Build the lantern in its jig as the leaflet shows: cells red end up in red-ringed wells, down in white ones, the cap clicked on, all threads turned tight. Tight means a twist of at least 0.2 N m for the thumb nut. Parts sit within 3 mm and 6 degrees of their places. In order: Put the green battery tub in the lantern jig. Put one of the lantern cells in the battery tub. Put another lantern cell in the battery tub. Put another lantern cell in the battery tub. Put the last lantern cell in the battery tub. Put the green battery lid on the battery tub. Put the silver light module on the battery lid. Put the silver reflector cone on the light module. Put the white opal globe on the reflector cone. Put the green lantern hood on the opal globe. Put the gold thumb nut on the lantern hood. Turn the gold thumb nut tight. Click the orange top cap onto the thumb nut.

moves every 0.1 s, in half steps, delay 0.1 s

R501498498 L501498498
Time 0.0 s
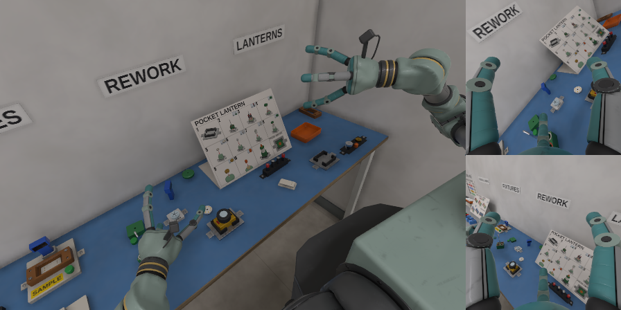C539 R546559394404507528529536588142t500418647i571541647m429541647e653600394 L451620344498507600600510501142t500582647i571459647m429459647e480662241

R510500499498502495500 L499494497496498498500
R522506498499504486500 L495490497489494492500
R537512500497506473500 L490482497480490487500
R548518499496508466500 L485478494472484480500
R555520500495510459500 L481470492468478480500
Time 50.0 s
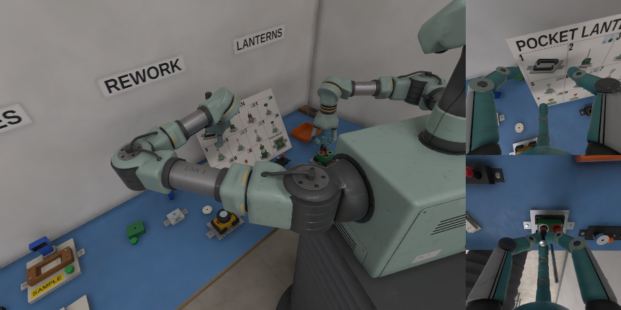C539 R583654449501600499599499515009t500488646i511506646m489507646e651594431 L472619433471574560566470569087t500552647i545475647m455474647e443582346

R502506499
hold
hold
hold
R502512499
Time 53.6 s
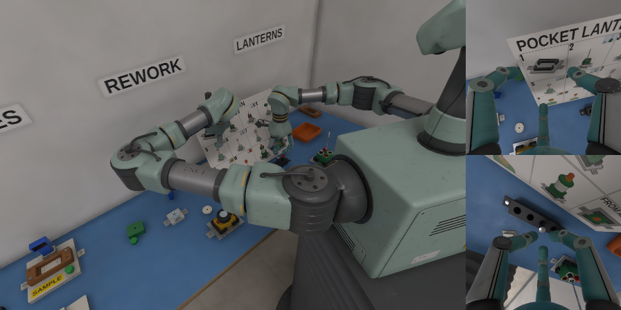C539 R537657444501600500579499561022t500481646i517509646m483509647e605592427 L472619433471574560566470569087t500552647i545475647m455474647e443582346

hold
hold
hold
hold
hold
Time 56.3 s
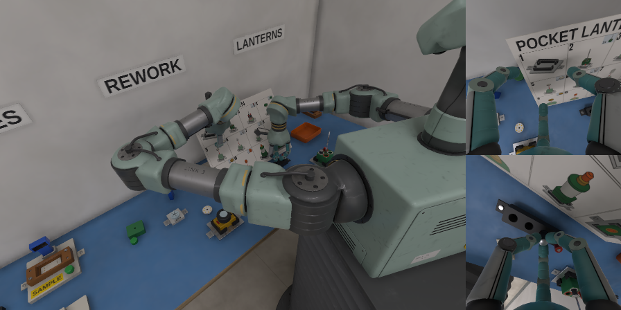C539 R536666444500600500578500562009t500488646i511506646m490506646e604597426 L472619433471574560566470569087t500552647i545475647m455474647e443582346

R530424487500496500500e535460516
R560416477500494500500
R592422465500490500500
R613430458500488500500
R623434459498486499500t500509496i489494494m511493494
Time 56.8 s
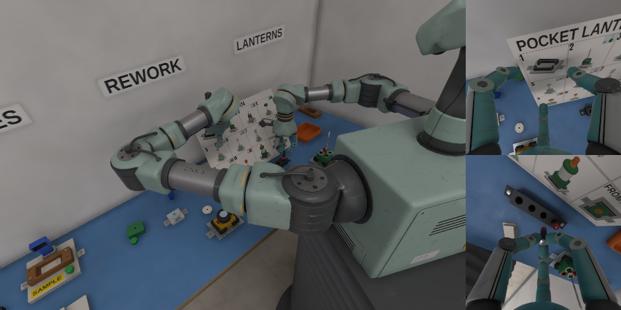C539 R543652441500600500576500565009t500488646i511507646m489506646e613589430 L472619433471574560566470569087t500552647i545475647m455474647e443582346

R628432464498484499500t500510495i488493493m513492493
R627426474498482499500m513492492e623458506
R626422486498482499500
R622416502499480498500
R616412517499480498500
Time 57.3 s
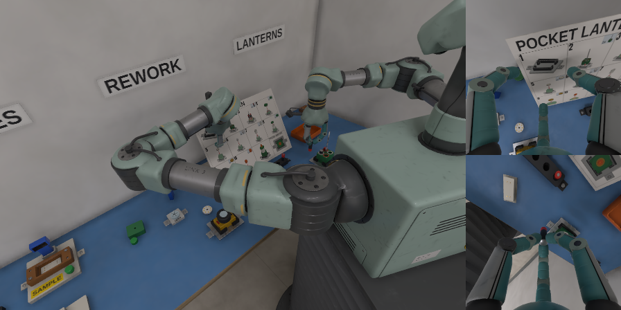C539 R569638435500600500568500573009t500488646i511506646m490506646e640580432 L472619433471574560566470569087t500552647i545475647m455474647e443582346

R600410537501478498500
R585418552500478500500
R565454559500482500500
R546502554498486499500
R529560539498490499500
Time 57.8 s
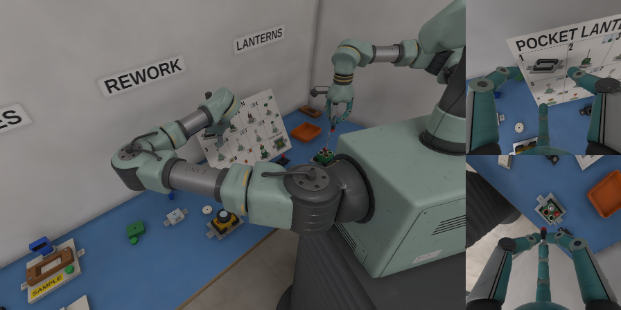C539 R589621442500600500557500582009t500488646i511506646m490506646e658567428 L473619433471574560566470569087t500552647i545475647m455474647e443582346

R518600526
R510618511
R505618503
R502604499e497574503 Le501504504
R503588497e498566501
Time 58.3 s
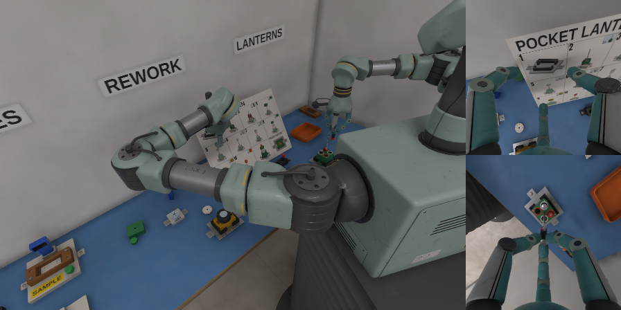C539 R593640448500600499553501585009t500488646i511506646m490506646e660578429 L473619433471574560566470569087t500552647i545475647m455474647e443582346

R501560496
R501532498
R501510498
hold
hold
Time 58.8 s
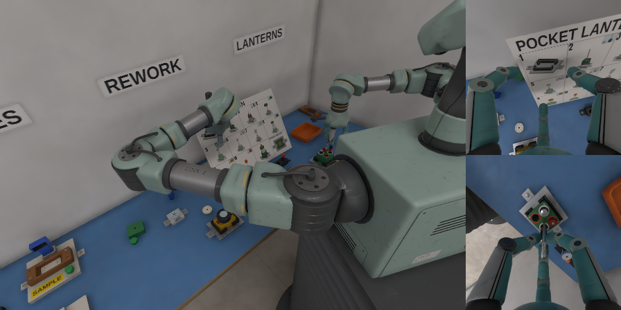C539 R593652448500600499553501585009t500488646i511506646m490506646e660587429 L473619433471574560566470569087t500552647i545475647m455474647e443582346

R502498499
Ri488492493m512492493
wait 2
R502500499t500509495i490493494m510493494
R502502499t500507496i492495495m508494495
R504506499
R504510499
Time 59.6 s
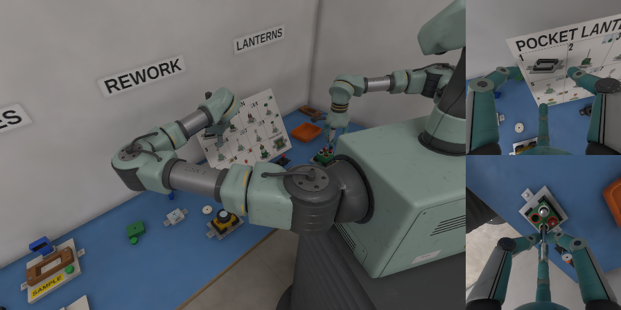C539 R593653448500600499553501585009t500487646i511506646m489506646e660587429 L473619433471574560566470569087t500552647i545475647m455474647e443582346

R502512499m508495496
R502512499
R501508498
hold
hold
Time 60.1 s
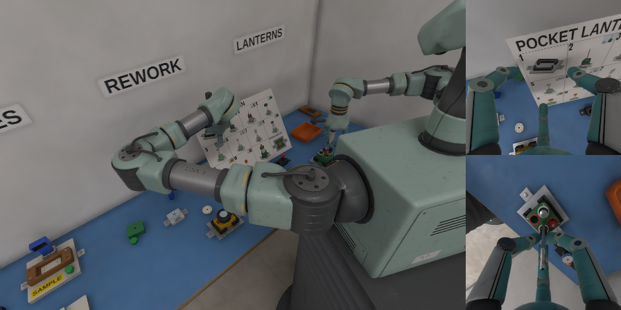C539 R593656448500600499553501585009t500487646i511506646m489506647e660589429 L473619433471574560566470569087t500552647i545475647m455474647e443582346

hold
R502498499
hold
R502504499
R502520499
R502532499
R501526498
hold
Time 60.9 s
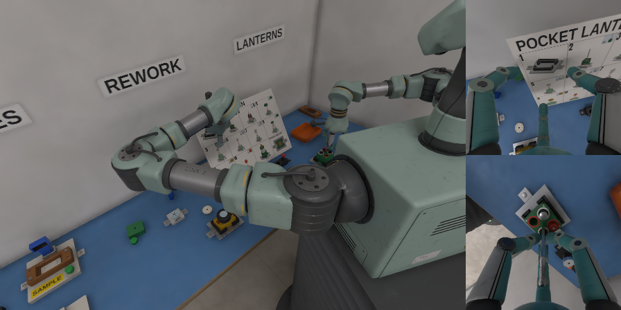C539 R593659448500600499553501585009t500487646i511506646m489506647e660590429 L472619433471574560566470569087t500552647i545475647m455474647e443582346

hold
hold
R503498497502498501500t500507497i493495497
Rt500503498i497498498m504498498
R502498499t500499500i501500500m499500500
Rt500498500i501501500m498501500
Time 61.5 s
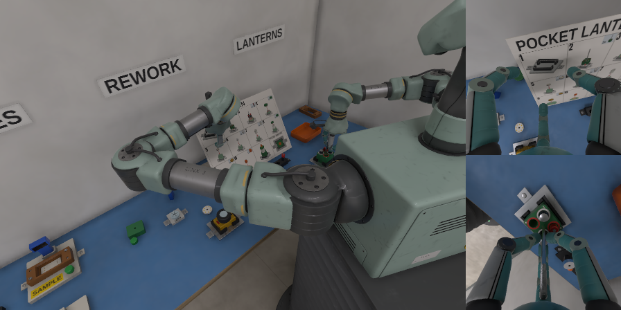C539 R593660448500600500552500585010t500487646i512506646m489506647e660592429 L472619433471574560566470569087t500552647i545475647m455474647e443582346

Rt500497500i502501500m497501500
Rt500497500i503502500m497502500
hold
Rt500498500m497502500
R502484499
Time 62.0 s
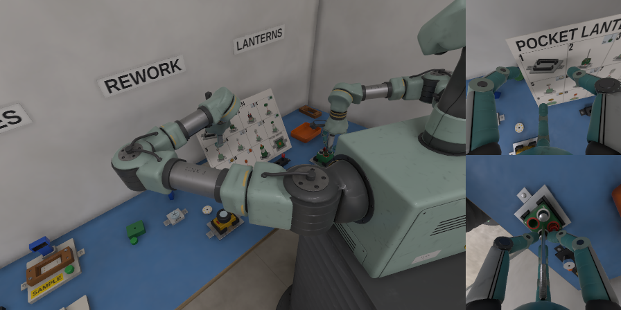C539 R593660448500600500552500585018t500483646i515508646m486508647e660591429 L472619433471574560566470569087t500552647i545475647m455474647e443582346

R502460499t500499500
R502430499i501501500
R501404496
R497386497
R490374497
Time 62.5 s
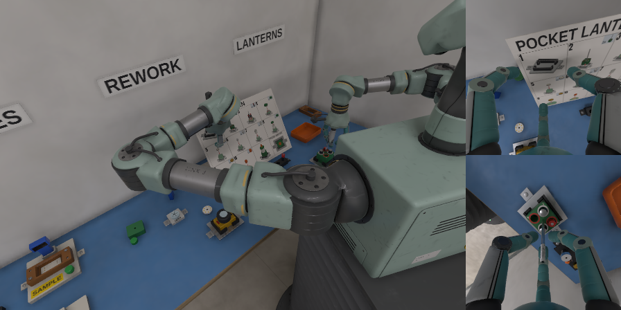C539 R593649448500600500552500585021t500482646i516509646m484509647e661583429 L473619433471574560566470569087t500552647i545475647m455474647e443582346

R469384498
R438408498
R409452498
R390496499e390508518
R382532499
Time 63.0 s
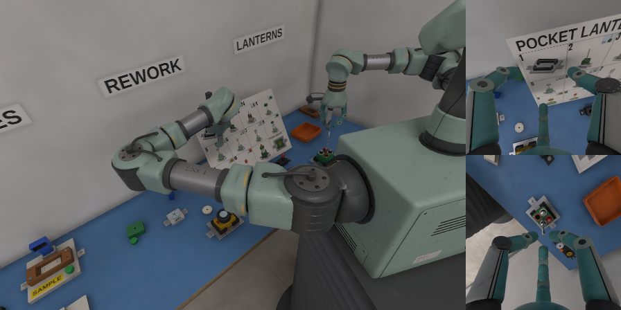C539 R584631449500600500552500585021t500482646i517509646m484509647e652572430 L473618433471574560566470569087t500552647i545475647m455474647e443582346

R382554499
R382564499
R385566498
R388568499
R395572499
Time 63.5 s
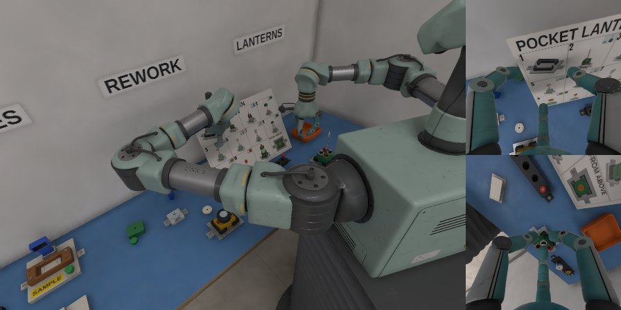C539 R559641449501600499552500585021t500482646i517510646m484509647e627579432 L472619433471574560566470569087t500552647i545475647m455474647e443582346

R416578498
R449578499
R478564498
R496540499
hold
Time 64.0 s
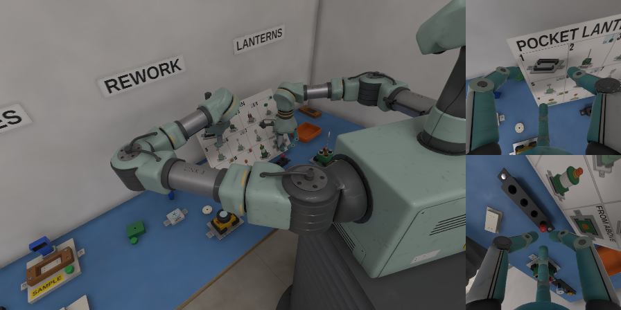C539 R543657449501600499552500585021t500482646i517510646m484509647e610589429 L472619433471574560566470569087t500552647i545475647m455474647e443582346

R502504499
hold
hold
hold
hold
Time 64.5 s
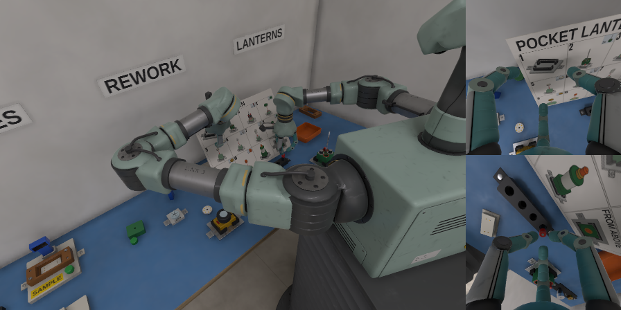C539 R543659449500600500552500585021t500482646i517510646m484509647e610591429 L472619433471574560566470569087t500552647i545475647m455474647e443582346

R503508497
R501518496
R501526496
R501526496
R501520496
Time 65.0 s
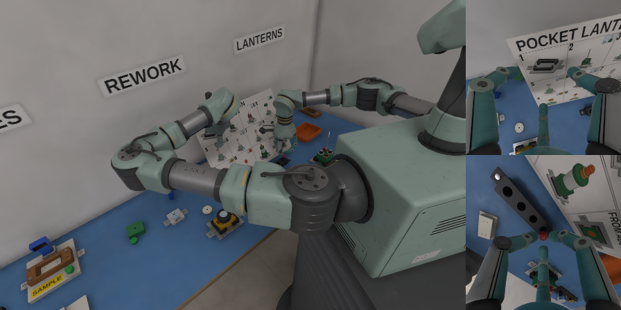C539 R542663449500600500552500585021t500482646i517510646m484509647e609593428 L472619433471574560566470569087t500552647i545475647m455474647e443582346

R501514496
hold
R502502499
hold
hold
R503498497
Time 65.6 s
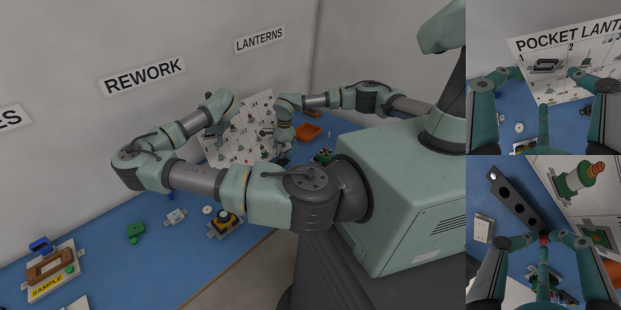C539 R542666449500600500552500585021t500482646i517510646m484509647e609595428 L472619433471574560566470569087t500552647i545475647m455474647e443582346

hold
Rt500504501i496498501m505497500
hold
Rt500505500i496498500m505497500
Rt500506500i495497500m505497500
Rt500506500i495497500m505497500
Rt500502499i497498498m503498498
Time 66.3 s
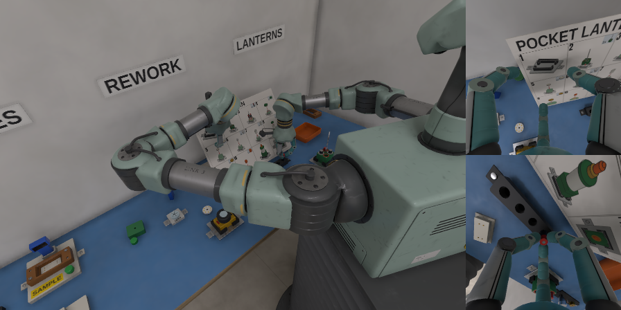C539 R542666449500600500552500585012t500487647i513508647m488507647e609595428 L472619433471574560566470569087t500552647i545475647m455474647e443582346

R502498499t500505496i492495494m508495494
Rt500509494i487492491m513492491e495510497
Rt500511494i486492491m514492491
Ri487492492
hold
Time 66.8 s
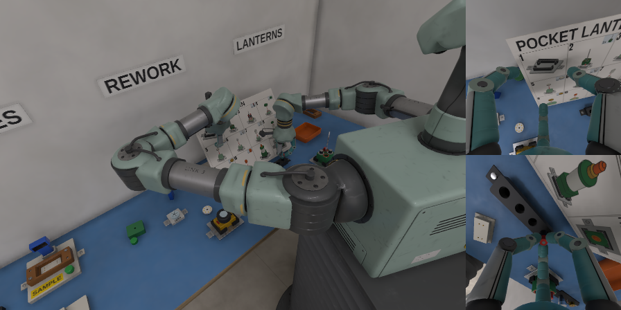C539 R542666449500600500552500585009t500488646i512507646m490505646e609596428 L472619433471574560566470569087t500552647i545475647m455474647e443582346

R502492499
R502470499
R507444496500498500500
R527432483502496501500
R554436467500492500500
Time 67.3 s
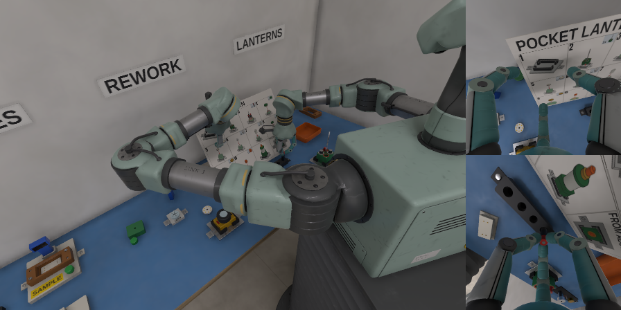C539 R543661449500600500552500586009t500488646i512507646m490505646e610594428 L472619433471574560566470569087t500552647i545475647m455474647e443582346

R588452449500490500500
R612464439500486500500
R629474437498482499500e629490514
R635474445498478499500
R636470464498474499500
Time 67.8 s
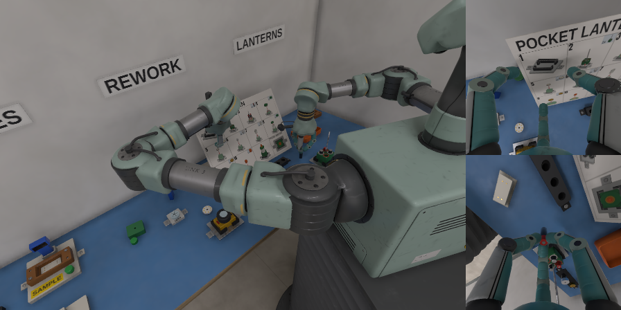C539 R562652438500600501544500590009t500488646i512507646m490505646e629587432 L473619433471574560566470569087t500552647i545475647m455474647e443582346

R632466488499470498500
R610470521499468498500
R580482549499470498500
R547510550498478499500
R524536535
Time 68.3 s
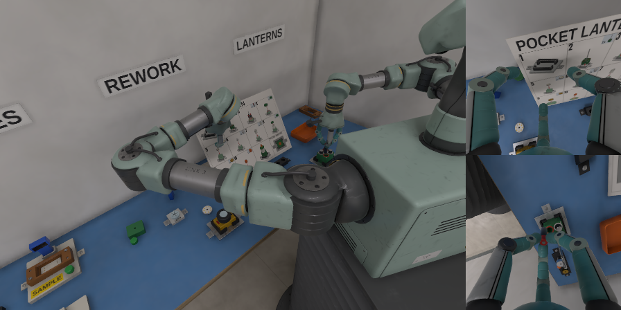C539 R585647440500600500524500597009t500488646i512507646m490505646e653581431 L473618433471574560566470569087t500552647i545475647m455474647e443582346

R510538515
R505524505i487492493m513494493
hold
R502502499
hold
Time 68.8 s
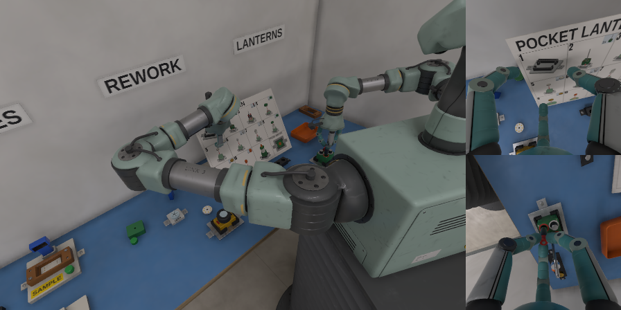C539 R587653443500600500521500598009t500488646i512507646m490506646e655584430 L472619433471574560566470569087t500552647i545475647m455474647e443582346

hold
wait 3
R503500497
R502504499
R504510499
R504512501
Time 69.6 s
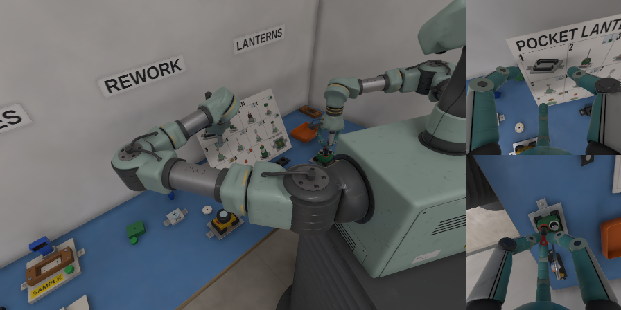C539 R587653443500600500521500598009t500488646i512507646m490506646e655584430 L472619433471574560566470569087t500552647i545475647m455474647e443582346

R504512499
R502512499
R502510499
hold
hold
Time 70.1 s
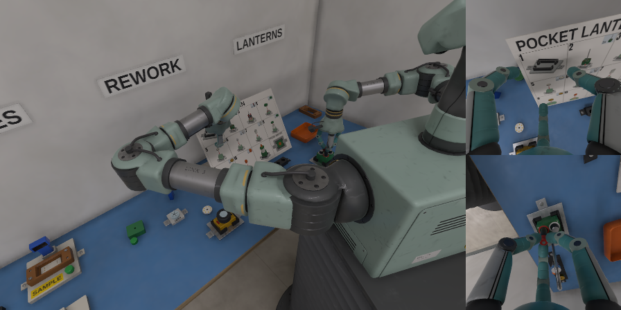C539 R587656444500600500521500598009t500488646i512507646m490506646e655586430 L472619433471574560566470569087t500552647i545475647m455474647e443582346

hold
hold
R501512496
R501524496
R502524499
hold
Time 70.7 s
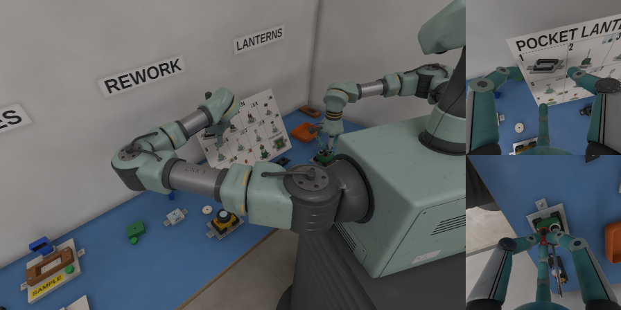C539 R587658444500600500521500598009t500488646i512507646m490506646e655588430 L472619433471574560566470569087t500552647i545475647m455474647e443582346

hold
hold
hold
R503498497500498500500t500506498i493496497m507497497
Rt500499500i499500500m501500500
Rt500498500i501501500m499501500
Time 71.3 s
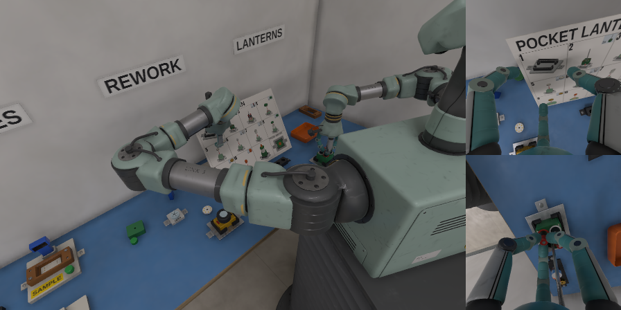C539 R587660444500600500520500598009t500488647i512507647m490506646e655589430 L472619433471574560566470569087t500552647i545475647m455474647e443582346

R501496498t500497500i502501500m498501500
Rt500497499i503502499m497502499
Rt500496500i503502500m497502500
Rm496502500
R502498499
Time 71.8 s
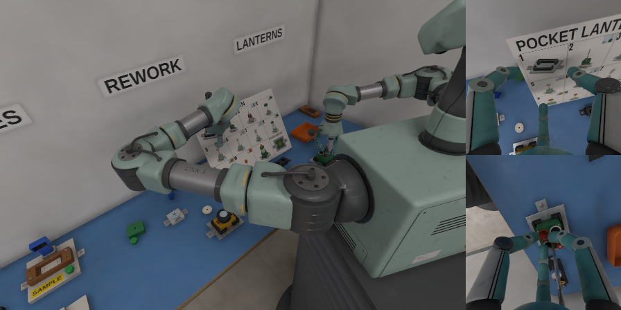C539 R587660444500600500520500598018t500483646i515509647m486508646e655588430 L472619433471574560566470569087t500552647i545475647m455474647e443582346

R502484499t500492500i507504500m492504500 L492502490500496500500
R502458499t500484500i514508500m486508500 L474510474499492502500
R502426499t500482500i515509500m484509500e502462501 L451524452498486501500
R501398498e502448501 L428534431498482501500
R505380495502500501500i506503500 L412542418498478501500
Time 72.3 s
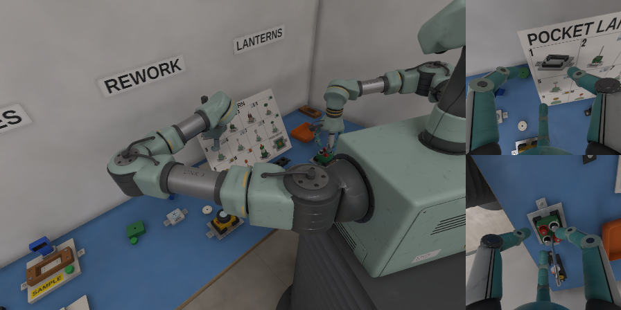C539 R587653444500600500520500598051t500466647i528517647m472516647e655585430 L467621429467575558562471573087t500552647i545475647m455474647e442583342

R512366495504504501500 L406546412498474501500
R529372491512508503500 L404548412498474501500
R549388486519516505500 L404548412497474503500
R571422484527522509500 L404548412497474503500
R584460481532528511500 L404548410497474503500
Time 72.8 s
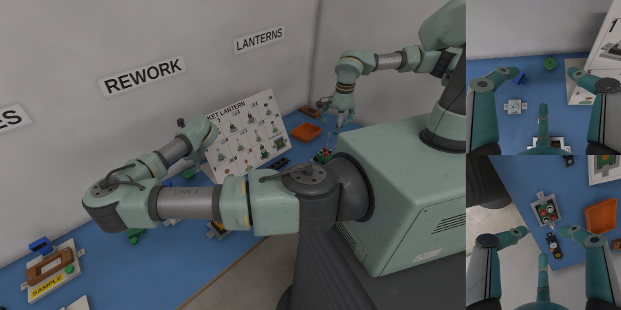C539 R592628443499600508525493597059t500462647i532519647m467519647e661570428 L446632411457575550549473583087t500552647i545475647m455474647e438585322

R590492481534530513500 L402546411496474501500
R593514484534532513500 L402546411495474497500
R594524490531534515500 L401546413491476487500
R596528499527538514500 L403544416487476478500e507496442
R597530508523540514500 L407540421481478470500e507498460
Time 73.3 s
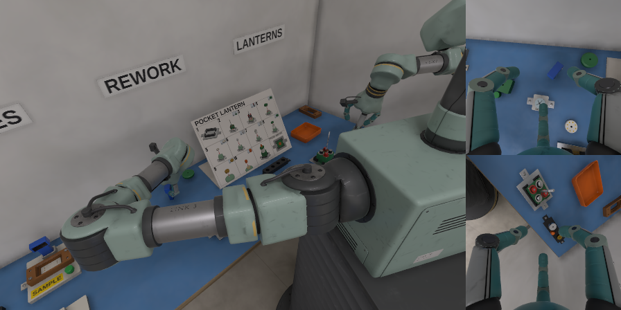C539 R610627440494595532548475584059t500462647i532519647m467519647e682571419 L425643393451579538532476592087t500552647i545475647m455474647e439584304

R597534516517542513500 L417534430479482463500e504502478
R594534527513544512500 L429528440479484461500
R589536540510546511500 L439524448478486459500
R581536553505548512500 L446522454478488459500
R574538563501548513500 L449520459478488459500
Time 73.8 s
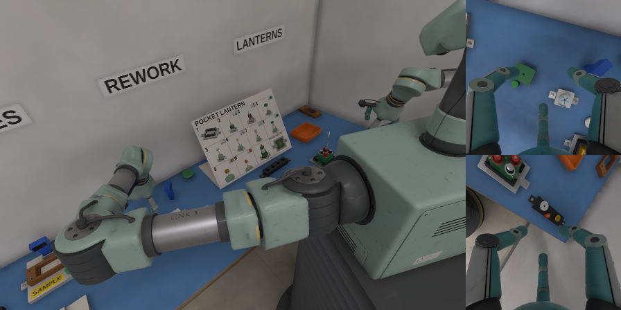C539 R629635446498590544573472562059t500462647i532519647m467519647e699579407 L409651379471594519514485598087t500552647i545475647m455474647e440584298

R566536572500546515500 L449524459478488459500
R559534580498544516500 L453532460477488461500
R548530575498540514500 L461544467482490468500
R536524566497532512500 L475558477487494480500e495516557
R523516544498522508500 L487556486492498490500
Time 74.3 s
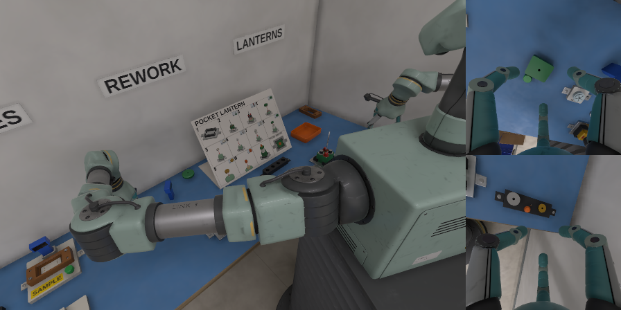C539 R642642461503590543592481535059t500462647i532519647m467519647e703585403 L399658371497600503504498600087t500552647i545475647m455474647e438587309

R514506525 L496536493
L499516496
hold
hold
hold
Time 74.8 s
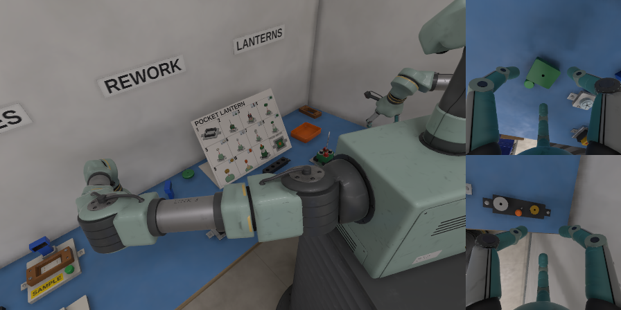C539 R644644466503591542594484529059t500462647i532519647m467519647e702586403 L398665370500600500503500600087t500552647i545475647m455474647e438588314

hold
hold
R501500498 L502496501
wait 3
L500510500t500496500i496502500m504502500
L498522499t500495500
L498532499t500495500i495502500m504502500
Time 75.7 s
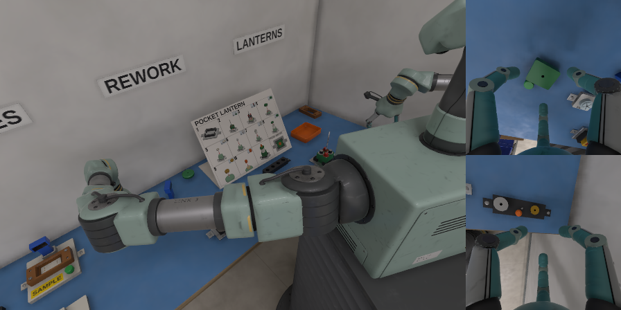C539 R644644466503591542594483529059t500462647i532519647m467519647e702586404 L398666370500600500503500600084t500550647i543475647m457475647e438588314

L500534500t500495500i496502500m504503500
L500530500t500495500i496502500m504503500
L501526498t500495500i496503500m504503500
L502518499t500495500i496503500m504502500
L502514499t500495500i496503500m505502500
